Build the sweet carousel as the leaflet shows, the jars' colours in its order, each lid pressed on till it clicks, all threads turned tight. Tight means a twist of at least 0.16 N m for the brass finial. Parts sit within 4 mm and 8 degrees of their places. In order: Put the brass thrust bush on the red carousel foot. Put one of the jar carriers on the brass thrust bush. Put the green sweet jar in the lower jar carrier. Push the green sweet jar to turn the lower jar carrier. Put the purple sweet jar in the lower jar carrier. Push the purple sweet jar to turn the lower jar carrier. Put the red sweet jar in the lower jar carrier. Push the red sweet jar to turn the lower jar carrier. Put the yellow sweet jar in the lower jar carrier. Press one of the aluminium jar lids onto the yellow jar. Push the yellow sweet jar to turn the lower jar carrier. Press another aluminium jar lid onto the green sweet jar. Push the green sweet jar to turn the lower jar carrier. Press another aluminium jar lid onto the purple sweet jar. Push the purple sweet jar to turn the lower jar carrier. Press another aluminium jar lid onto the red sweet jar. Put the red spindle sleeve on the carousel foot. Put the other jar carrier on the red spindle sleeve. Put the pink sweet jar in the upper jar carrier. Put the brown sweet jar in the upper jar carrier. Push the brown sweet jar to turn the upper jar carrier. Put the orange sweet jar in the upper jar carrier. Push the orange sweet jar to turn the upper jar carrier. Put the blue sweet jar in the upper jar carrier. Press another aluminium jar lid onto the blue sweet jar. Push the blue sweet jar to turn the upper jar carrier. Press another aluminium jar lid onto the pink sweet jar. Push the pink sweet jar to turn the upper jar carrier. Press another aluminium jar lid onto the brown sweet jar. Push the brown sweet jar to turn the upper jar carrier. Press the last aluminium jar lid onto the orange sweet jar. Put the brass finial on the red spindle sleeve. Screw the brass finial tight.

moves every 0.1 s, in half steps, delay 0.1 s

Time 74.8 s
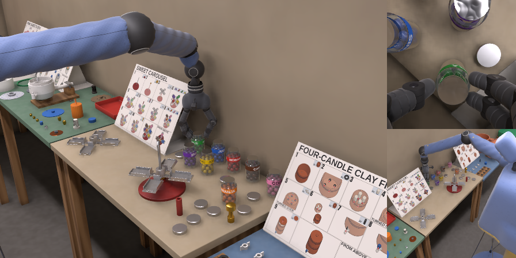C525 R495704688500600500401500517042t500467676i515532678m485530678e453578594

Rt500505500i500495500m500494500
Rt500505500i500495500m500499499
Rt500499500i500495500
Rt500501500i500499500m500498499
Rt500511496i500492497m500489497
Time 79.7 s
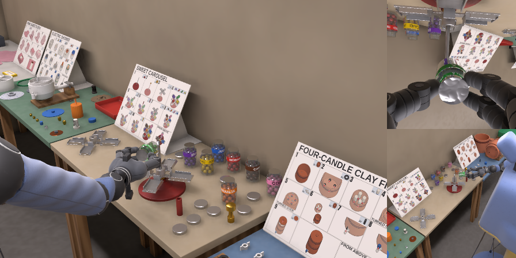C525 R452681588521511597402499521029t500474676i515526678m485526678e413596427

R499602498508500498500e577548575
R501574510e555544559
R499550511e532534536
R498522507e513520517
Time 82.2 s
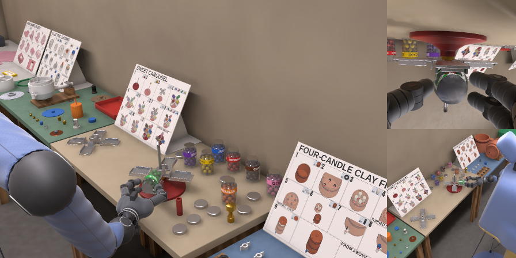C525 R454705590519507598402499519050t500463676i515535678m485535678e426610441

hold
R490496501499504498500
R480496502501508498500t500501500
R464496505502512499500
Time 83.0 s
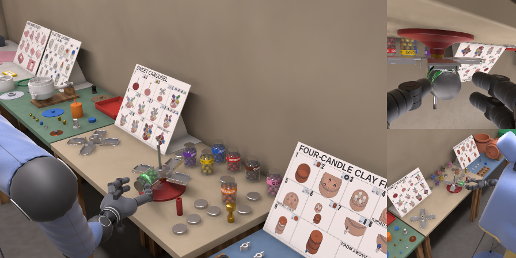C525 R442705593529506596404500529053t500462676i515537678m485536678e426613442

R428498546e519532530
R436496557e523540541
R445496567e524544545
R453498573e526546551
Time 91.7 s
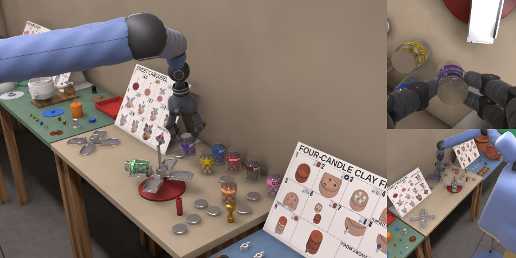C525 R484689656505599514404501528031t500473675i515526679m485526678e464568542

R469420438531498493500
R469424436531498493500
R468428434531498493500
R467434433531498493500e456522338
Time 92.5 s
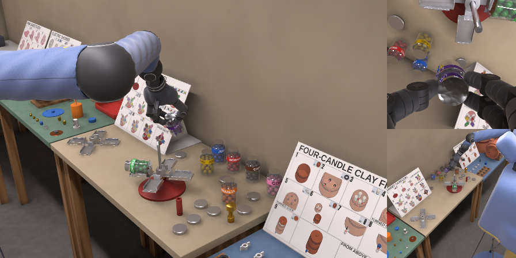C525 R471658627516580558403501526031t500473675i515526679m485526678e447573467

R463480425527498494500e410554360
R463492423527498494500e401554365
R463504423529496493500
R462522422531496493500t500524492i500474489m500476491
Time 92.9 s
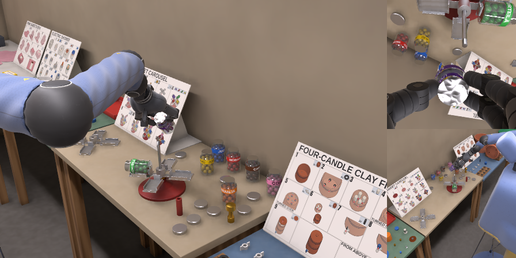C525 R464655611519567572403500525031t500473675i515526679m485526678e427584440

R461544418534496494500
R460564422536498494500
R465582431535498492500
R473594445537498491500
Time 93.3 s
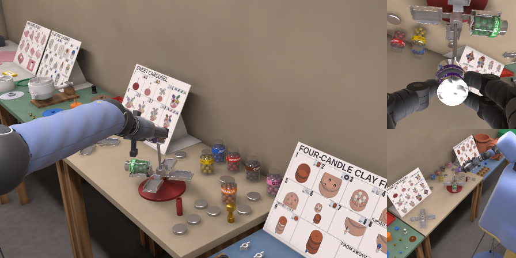C525 R458663597520550584403500523031t500473675i515526679m485526678e410590424

R480602460537498491500
R484606475535498492500
R490602488531498493500
R494594500529498493500e598544585
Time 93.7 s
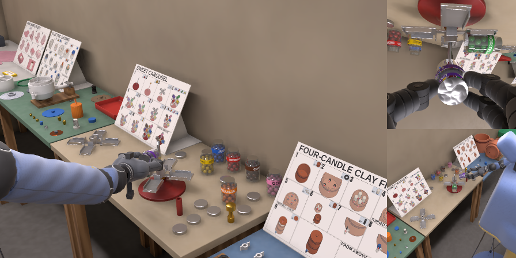C525 R453682589521526594402499522030t500473676i515525679m485526678e409593424

R495574506523498493500e585548581
R498550509517500495500e558548562
R494528508510500497500e529536535
hold
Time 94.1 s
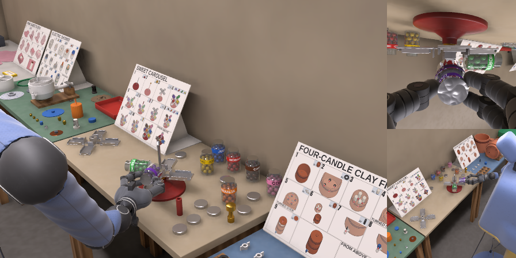C525 R453699589520509598402499520030t500473676i515525679m485526678e426603439

hold
R498498501
hold
R498498501
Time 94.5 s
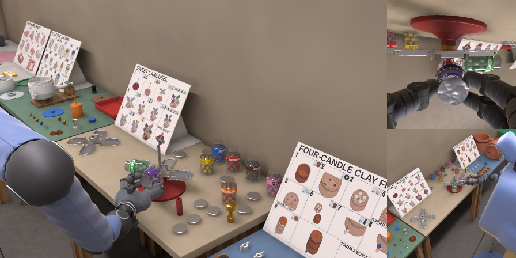C525 R453699589520508598402500520030t500473676i515525679m485526678e426604440

R498498501
hold
R498498501
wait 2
R498498501
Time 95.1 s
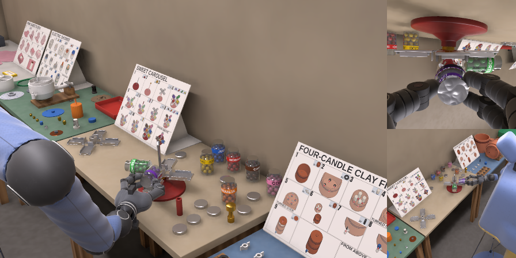C525 R453699589520508598402500520030t500473676i515525678m485526678e426604440

R498504501
R496512501502500501500
R497518503e507518508
R499518504e502524508
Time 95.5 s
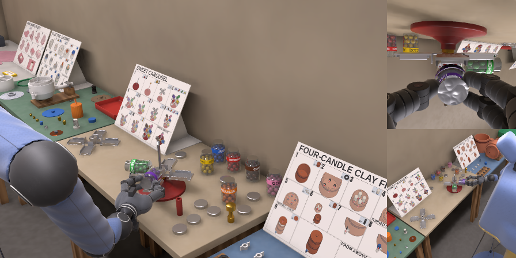C525 R453702589520507598402499520030t500473676i515525678m485526678e427605441

R499514504e501518504
R499508504t500518494i500481492m500482493e501512502
R497504505t500506498i500494498m500494498
R497502503498500501500t500499500i500502500m500501500
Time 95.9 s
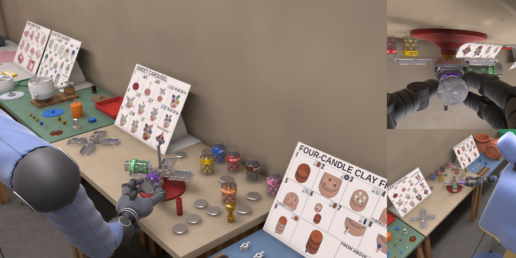C525 R454704590520506598402499520030t500473676i515524678m485526678e427609442

Rt500498500i500503500m500502500
Rt500497500i500504500m500503500
Rt500496500i500504500m500505500
Rt500490500i500510500m500509500
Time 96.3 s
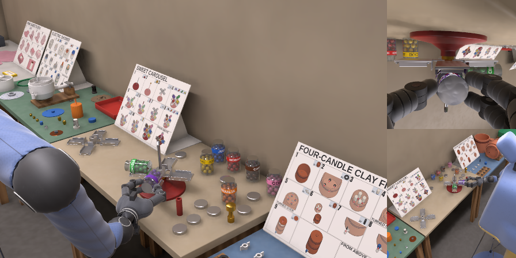C525 R454705590520507598402499520036t500470676i515528678m485528678e427609442

Rt500489501i500508500
Rt500493501
Rt500500501
hold
R490496501500504500500t500502500
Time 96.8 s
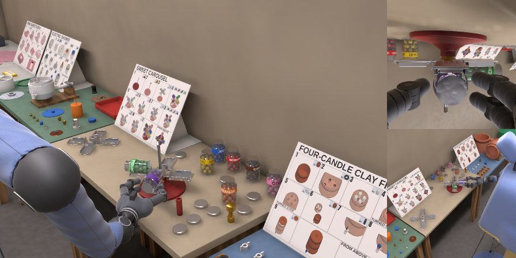C525 R454705590520507598402499520054t500460677i515536679m485537678e427609442

R480496502499506498500
R465496502501510498500e489518493
R452494506501512498500
R435496513502510499500
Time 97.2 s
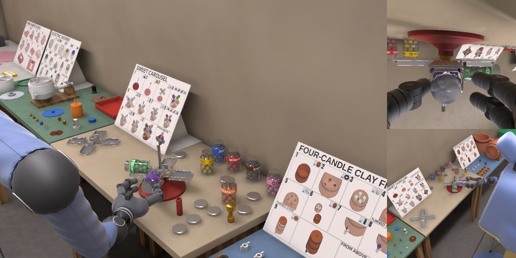C525 R450705591524507597403500524053t500461677i515536679m485537678e426610442

R426496526
R425498537502502499500
R430498546
R436500557500500500500e522540539
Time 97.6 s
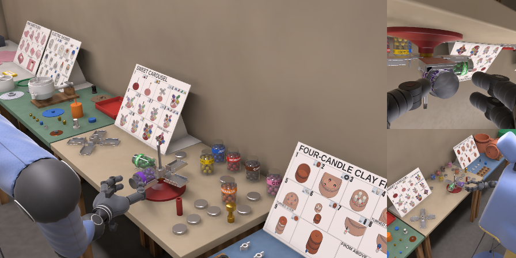C525 R435704596529506596404500529053t500461677i515536679m485537678e428619446

R442498565e527542548
R453498573e527542550
R464496575e526542553
R476496572e524538553
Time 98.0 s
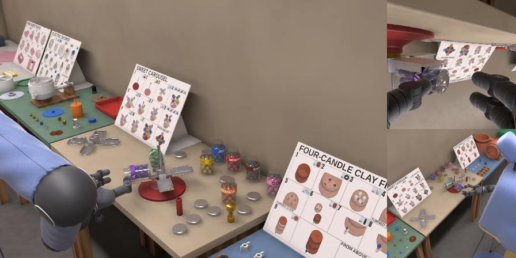C525 R425705608529506596404500529053t500461677i515537679m485537678e432626454

R484498565
R491498547
R495496526
R497496509
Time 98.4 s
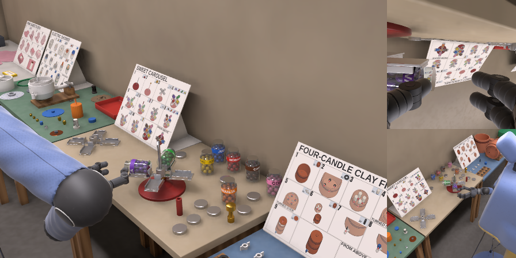C525 R421705622529506596404499529053t500462677i515537679m485537678e436633464

hold
R498498501
hold
R500496500
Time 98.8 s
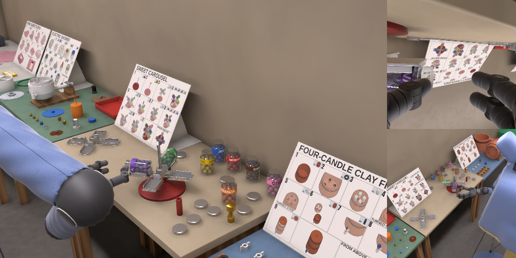C525 R421704623529506596404499529053t500462677i515537679m485537678e437634465

R501482489
R506464479
R521438473498500501500
R538418474492500502500
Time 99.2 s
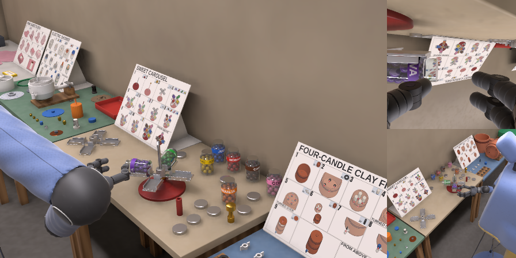C525 R423700620529506596404499529053t500462677i515537679m485537678e436631462

R549410483485500505500
R554412492477502507500e460408420
R556422500473502508500
R557432504471500509500
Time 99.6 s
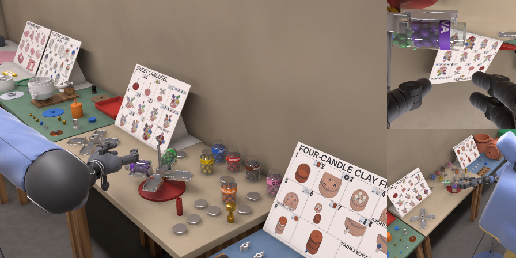C525 R434682617530519593405500531053t500462677i515537678m485537678e431613447

R563438508471500509500
R566444512470502511500
R572448516470502511500
R579454520468502512500
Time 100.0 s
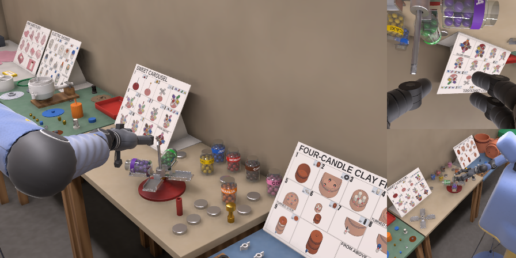C525 R447671619529539587405499532053t500462677i515537678m485537678e427600441

R589462526464502511500
R598470529460504512500e565460577
R603480536460504514500e575458599
R604492540458504514500e583454617
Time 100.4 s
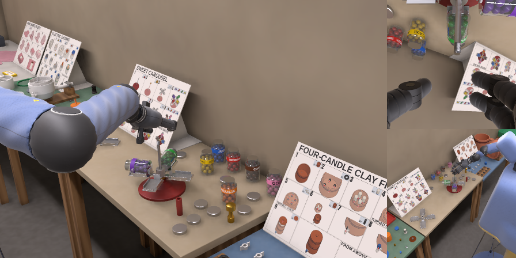C525 R467665624526561575406500534053t500462677i515537678m485537678e436592450

R604502542458504514500e581458630
R600512543458504514500e575460640
R597522546458504514500e570462652
R593528547460506514500e563466661
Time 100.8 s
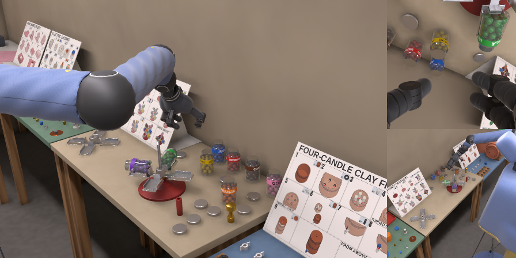C525 R490667632520581555407499536053t500462677i515537678m485537678e452584475

R588534545462504513500e552472662
R583536542464504513500e541476667
R577540540465504510500
R570542538465504510500
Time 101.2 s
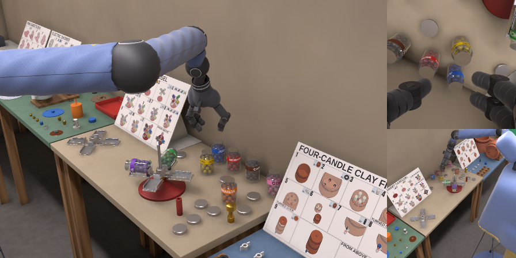C525 R509675640512594532408498539053t500462677i515537678m485537678e462577507

R562542534470502511500
R555546532472502510500
R550548527473502508500
R539544526477502507500e487508658
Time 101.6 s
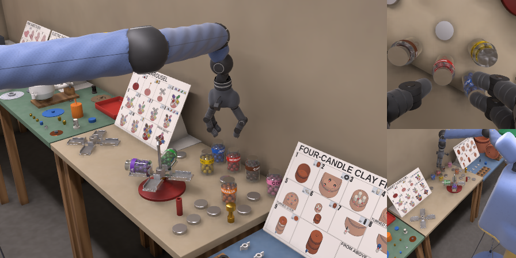C525 R522684646503599512409498541053t500462677i515537678m485537678e465576540

R529540521480500504500e481504639
R516524512488500502500e484506594
R504510505
hold
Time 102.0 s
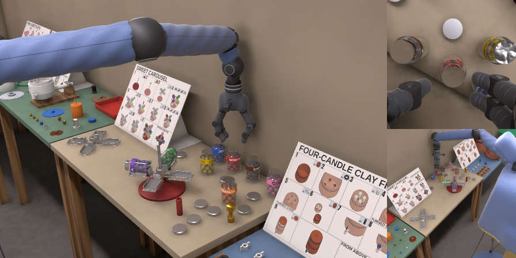C525 R528691649499600500409499542053t500462677i515537678m485537678e462576565

hold
hold
hold
R494498502
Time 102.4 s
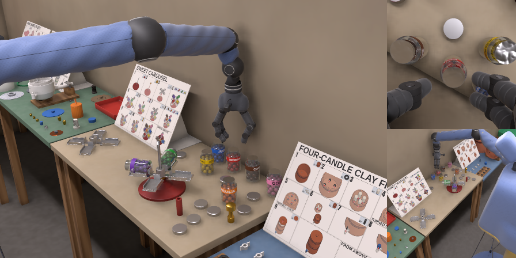C525 R528691649500600500409499542053t500462677i515537678m485537678e462576566

R494498500
hold
hold
hold
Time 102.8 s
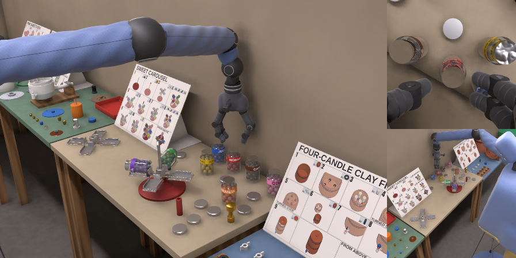C525 R528691649500600500409500542053t500462677i515537678m485537678e462576565

R496510501
R494522502
R494534500499498498500
R496540499
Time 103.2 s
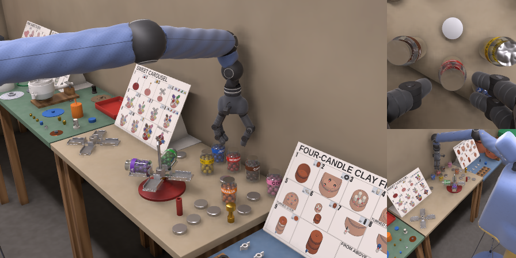C525 R528694649500600500409500542053t500462677i515537678m485537678e462578566

R496538499
R496528501500500500500
R498516501
R498510499
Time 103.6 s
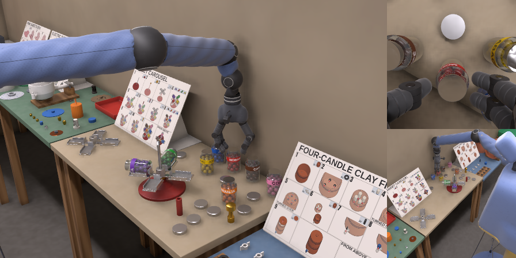C525 R528702649500600500409500541053t500462677i515537678m485537678e462583567

R496502499
hold
hold
R498496501t500505500i500495500m500496500
Ri500494500m500495500
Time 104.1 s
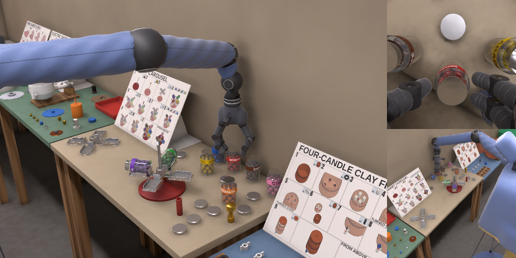C525 R527703649500600500409500541053t500462677i515537678m485537678e462584567

Rt500505500i500494500m500495500
Rt500505500i500494500m500495500
Rt500505500i500494500m500495500
Rt500505500i500494500m500495500
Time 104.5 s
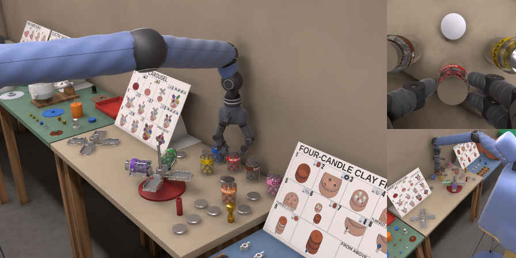C525 R528704649500600500409500541041t500468677i515530678m485531678e462584567

Rt500505500i500494500m500495500
Rt500501500i500499499m500495500
Rt500502499i500497499m500499500
Rt500512496i500490497m500492498
Rt500523491i500482494m500484494
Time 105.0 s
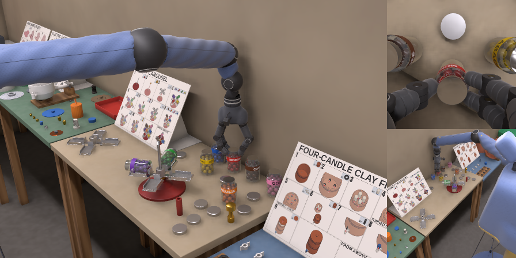C525 R528703649500600500409500541034t500471677i515526679m485527679e462584567

Rt500530487i500475491m500478491
Rt500528488m500477491
Ri500474490
Rt500526490m500476491
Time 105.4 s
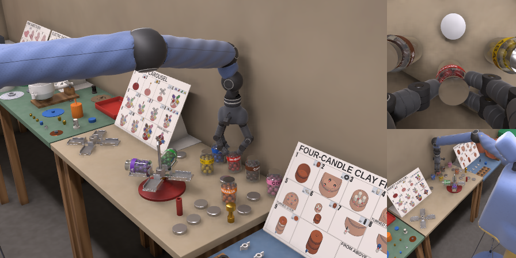C525 R528703649500600500409500541030t500475675i515527679m485527679e462584567

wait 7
R498496499
hold
hold
R496496499
hold
R496494499
R496484499502500499500
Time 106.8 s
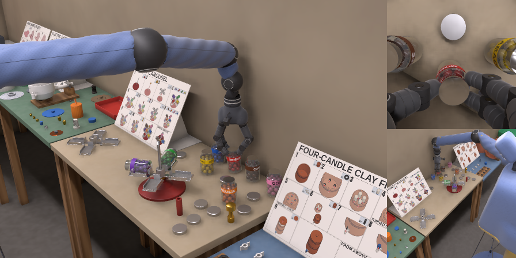C525 R528703649500600500409500541030t500475675i515527679m485527679e462584566

R494468495505500496500t500525490i500473489m500475490
R485446486513498494500e510460430
R472428475521496492500
R463424465524496491500
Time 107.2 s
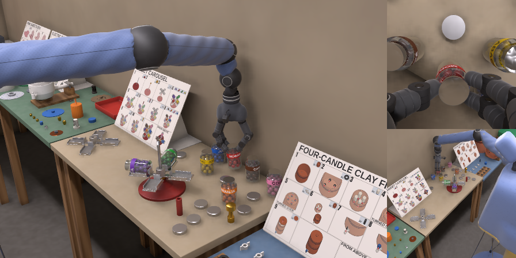C525 R527698648502600504409500541030t500475675i515527679m485527679e464579558

R456436459526496490500
R451448456526496490500
R446454453527496492500
R441458451527496492500
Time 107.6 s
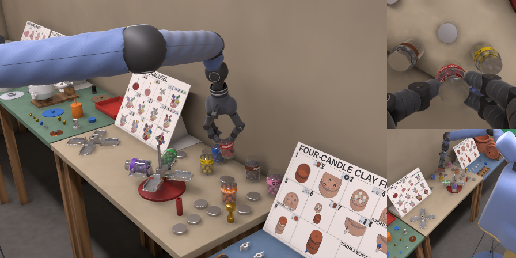C525 R519684640511597522408501538030t500475675i515527679m485527679e464573526

R438462445529494491500e469518348
R435466442531494491500e460522343
R431470437531494491500
R429474436531494491500t500524491
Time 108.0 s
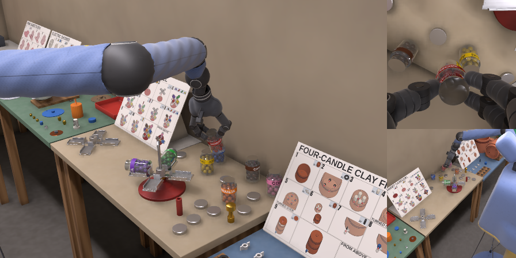C525 R507676629516590541407501535030t500475675i515527679m485527679e458575493

R427480436533494490500
R426484434533494490500
R424488433535494492500
R421492432535494492500
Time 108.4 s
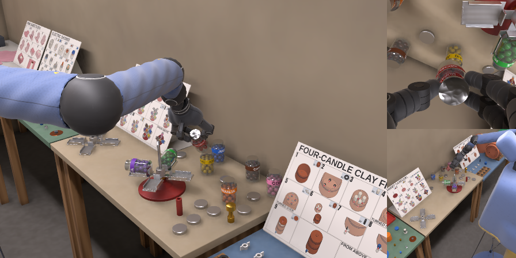C525 R493672616521577560405501532030t500475675i515527679m485527679e444583462

R416498429537494491500
R412504428538492489500
R409516427538492489500
R410528429541494490500e399516413
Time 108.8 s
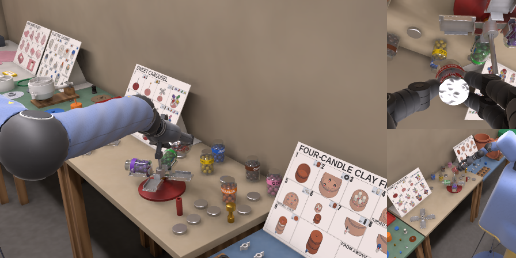C525 R476671602523558578404500529030t500474675i515527679m485526678e423589435

R417548437541494490500e427512443
R424566448541492490500e468514478
R441582470541492490500e525524520
R459598487539494491500e570548559
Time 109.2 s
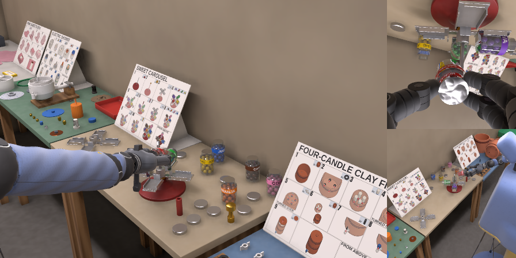C525 R457681588522530593403499524029t500474675i515525678m485526678e410593425

R475592501533496492500e586560579
R488572508525496493500e577558577
R492540507515498495500
R492514502
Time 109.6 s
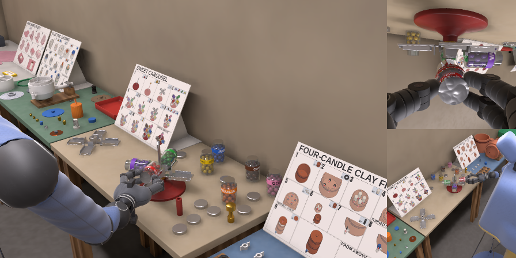C525 R454698588520509597402499520029t500474676i515525678m485526678e424603437

hold
hold
hold
hold
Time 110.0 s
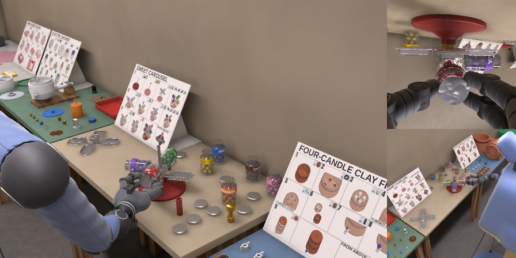C525 R453698588521508598402499521029t500474676i515525678m485526678e424604438

R499498502
R499498502
hold
hold
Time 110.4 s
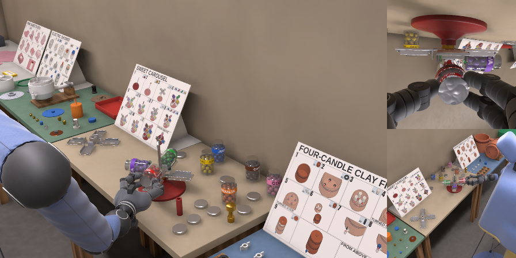C525 R453699589521508598402499521029t500474676i515525678m485526678e425604439

R498504501502498499500
R499512502
R499518504500498500500e504518507
R500520506e505520509
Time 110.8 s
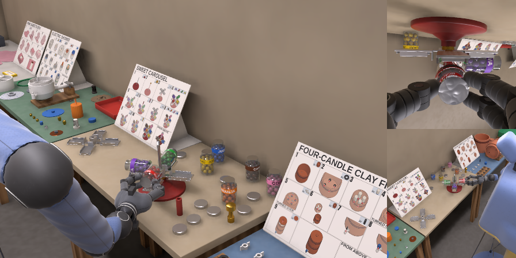C525 R453700589520507598402499520029t500474676i515525678m485526678e426605440

R498516507e505518509
R500506506t500519494i500481493m500481493e502514506
R499502502t500506498i500494498m500493498
R498500501t500499500i500501500m500501500
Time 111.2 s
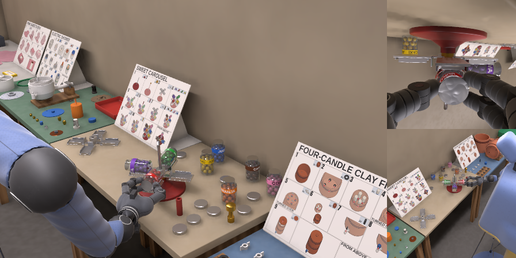C525 R454703590519507598402499519029t500474676i515525678m485526678e426608441

Rt500498500i500502500m500502500
Rt500498500i500503500m500503500
Rt500497500i500504500m500504500
Rt500490500i500511499m500509500
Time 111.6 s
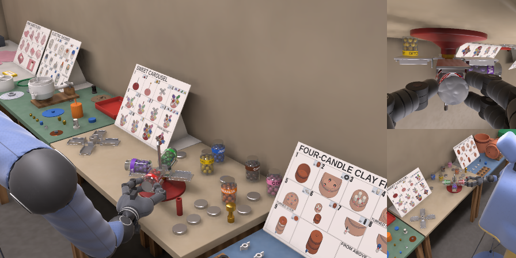C525 R454704590519507598402499519035t500471676i515528679m485529678e426609441

Rt500490500i500509499
Rt500494501i500505500m500505500
hold
R496498501
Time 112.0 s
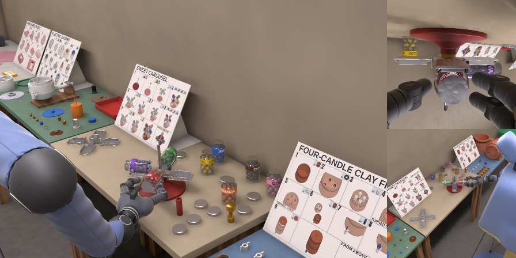C525 R454704590519507598402499519053t500461676i515537678m485536678e426609441

R490498501499502498500
R480498502499506498500
R464498505501512498500
R450498509503514497500
